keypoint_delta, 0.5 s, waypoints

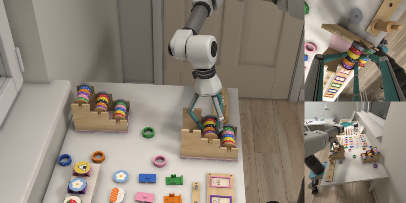R 178 1024 1082, 16 98 -15, 98 -18 -10, 31, tips 0 -33 198, 14 10 197, -11 11 197. Base. Camera 1115, -1 64 77, 100 2 0

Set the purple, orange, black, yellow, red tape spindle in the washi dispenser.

R500504501496501501504500500t500499500i502501500m499500500 B500500500
